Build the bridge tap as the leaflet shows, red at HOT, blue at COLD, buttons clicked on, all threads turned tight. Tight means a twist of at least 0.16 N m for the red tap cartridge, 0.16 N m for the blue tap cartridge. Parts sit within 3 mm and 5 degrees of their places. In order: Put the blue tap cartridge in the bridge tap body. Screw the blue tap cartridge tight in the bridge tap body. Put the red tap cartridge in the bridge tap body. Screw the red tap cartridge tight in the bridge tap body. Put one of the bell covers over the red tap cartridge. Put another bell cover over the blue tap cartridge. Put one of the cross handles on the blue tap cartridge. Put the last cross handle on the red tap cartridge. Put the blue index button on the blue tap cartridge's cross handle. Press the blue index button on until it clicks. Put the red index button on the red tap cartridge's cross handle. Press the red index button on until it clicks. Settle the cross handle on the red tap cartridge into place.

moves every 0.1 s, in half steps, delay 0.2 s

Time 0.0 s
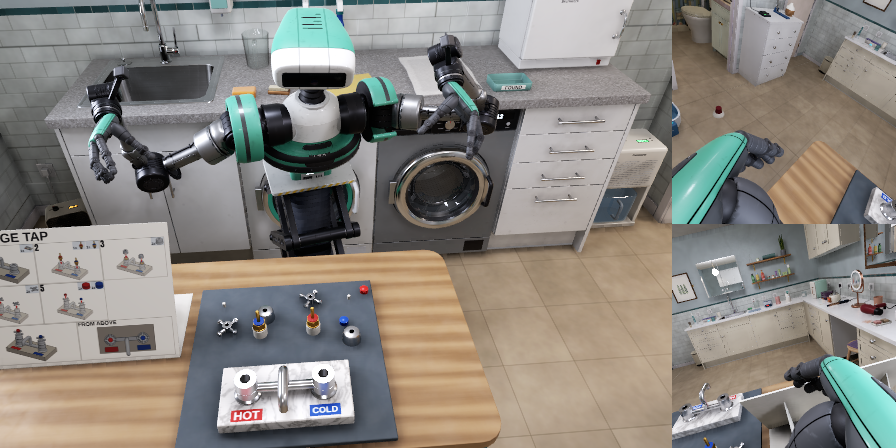C539 R388648489568559456459480411096t515488623i521606624m504606625r487607622l472604602e364704565 L561640493450564441416481550096t515512623i521394624m504394625r487393622l472396602e605667578

hold
Rm500498500
Ri498500500m500481499r500489501l500498501
Ri496500500m500456485r500458494l502476507
Ri495500500m502445462r502437467l506446496
Rm502459456r503449447l507439468
Ri498500500m502482469r502476456l505461455
Rr501496479l501489465
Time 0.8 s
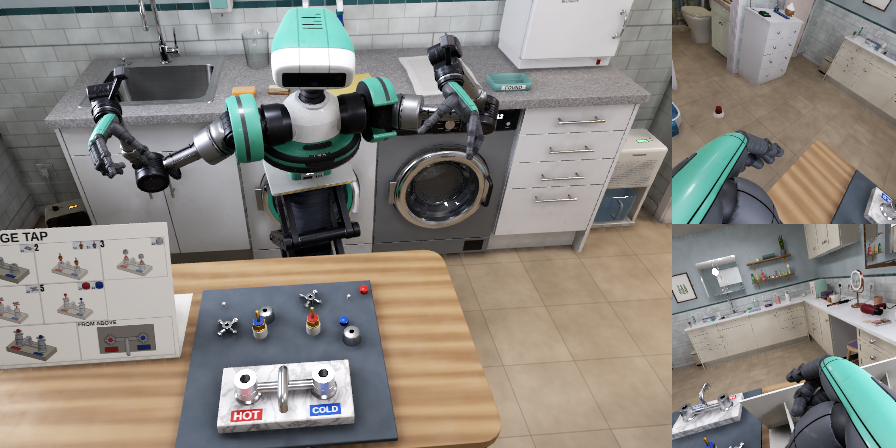C539 R388648489568559456459480411073t515488623i516605624m505548591r489543591l477550598e364704565 L561640493450564441416481550096t515512623i521394624m504394625r487393622l472396602e605667578

Rm500499493l500501483
Rr500500498
R500494502r500501496l501500497 L500492502
R500480504e505490486 L500478504e493494489
R498464504498500500500r500500498e510476481 L498462506498500500500e487484485
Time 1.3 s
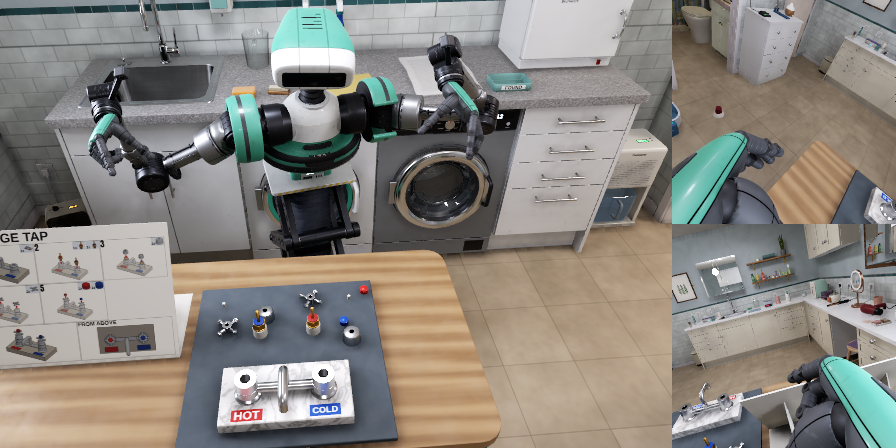C539 R388648489568559456459480411071t515488623i516605624m506543575r490539568l479539560e364704565 L561640493450564441416481550096t515512623i521394624m504394625r487393622l472396602e605666578

R498448504r500500499e507462483 L498450506e485472489
R500446504e503454482 L500444504e481466485
R500450502e503454486 L500450500e483466489
R500456498e505458492 L500456498e486466495
R500460498e504460496 L500460498e488466499
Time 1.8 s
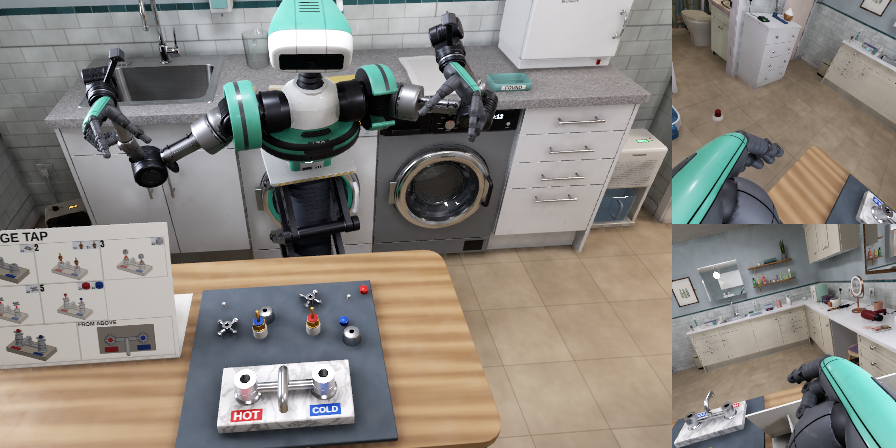C539 R388636490568558455459479411071t515488623i516605624m506543575r490540566l479539560e366694560 L561627494450563440416482551096t515512623i521394624m504394625r487393622l472396602e601659574

R502458500e504460496 L502458498e488466497
R500458500e504460496 L500460498e486468497
R500460498e506460494 L500462498e486468495
R500462496e507462492 L500464498e484472493
R502468496502500500500e511468491 L502472496e484478493
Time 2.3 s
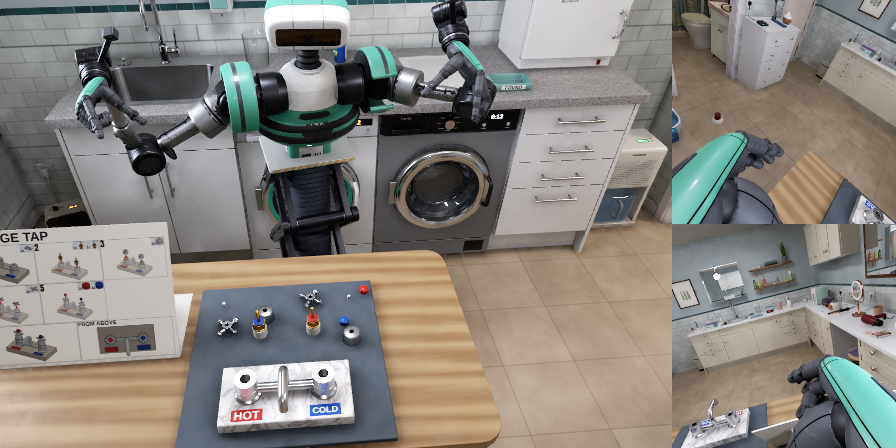C539 R388625489568559455459479411071t515488623i516605624m506543575r490540566l479539560e367683559 L561616494450563440416482551096t515512623i521394624m504394625r487393622l472396602e597650573

R502480496e515480491 L502484496502500500500e486488493
R502494498e513494493 L500496496e488500493
Le494506494
hold
hold
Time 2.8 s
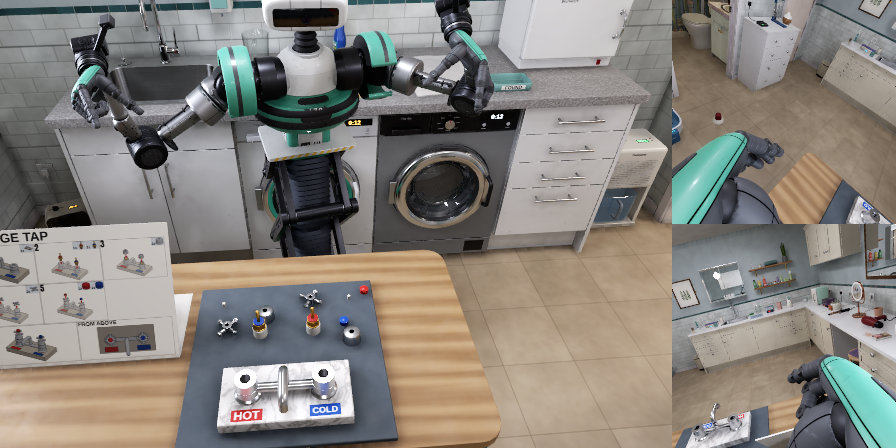C539 R388621489568559456459480411071t515488623i516605624m506543575r490540566l479539560e370679557 L561613493450563441416481551096t515512623i521394624m504394625r487393622l472396602e594648571

hold
B501501500
B506503500
B514507500
B522512500
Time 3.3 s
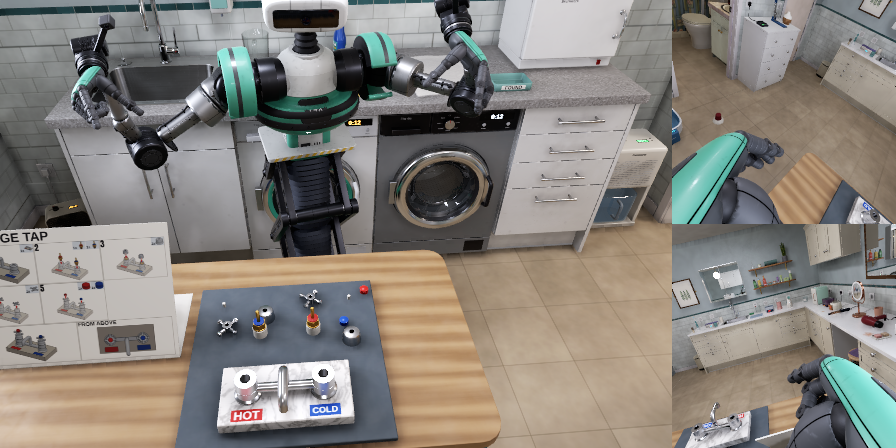C539 R388620489568559456459480411071t515488623i516605624m506543575r490540566l479539560e370679556 L561612493450563441416481551096t515512623i521394624m504394625r487393622l472396602e595648570

B528516500
R509500493 B534519500
B538521500
B541522500
B541523500
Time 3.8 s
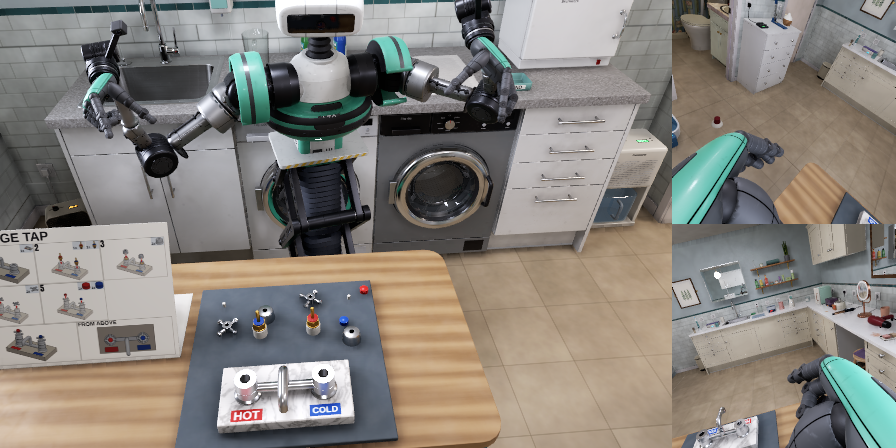C539 R401620476568559456459480411071t515488623i516605624m506543575r490540566l479539560e382679544 L574612480450563441416481550096t515512623i521394624m504394625r487393622l472396602e607648558

B541523500
B540522499
B537520499
B532517500
B526514500
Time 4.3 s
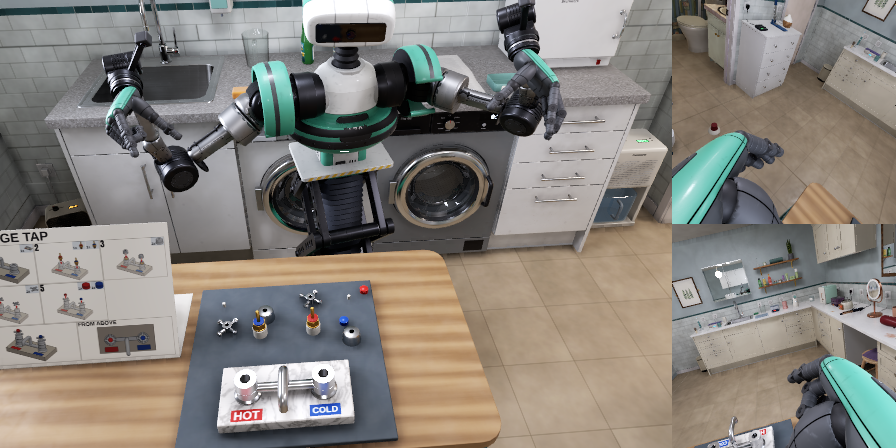C539 R419621458567559456459480411071t515488623i516605624m506543575r490540566l479539560e399679527 L592613463450563441416481551096t515512623i521394624m504394625r487393622l472396602e624648541

B519510500
B511506500
hold
hold
hold
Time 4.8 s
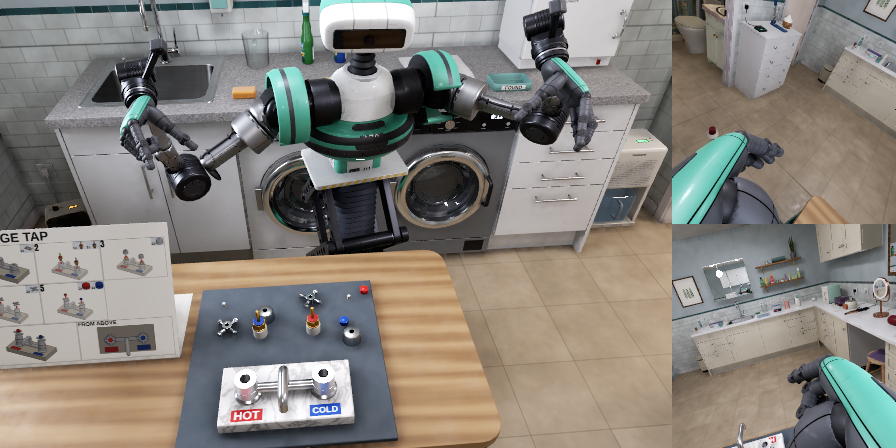C539 R426621451567559456459480411071t515488623i516605624m506543575r490540566l479539560e406679520 L599613455450563441416481551096t515512623i521394624m504394625r487393622l472396602e631648534

hold
hold
hold
E495512
E485539
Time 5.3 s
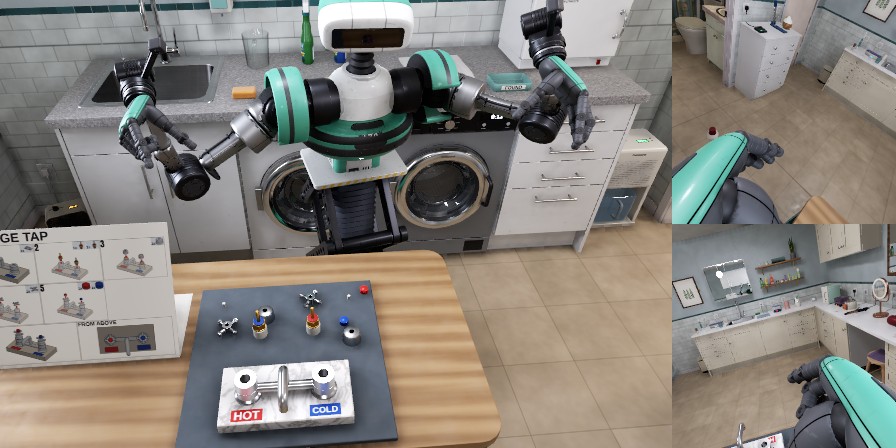C539 R425621452568559456459480411071t515488623i516605624m506543575r490540566l479539560e406679520 L598613456450563441416481551096t515512623i521394624m504394625r487393622l472396602e631648534

E473571
E463595
E461601
E467584
E480553
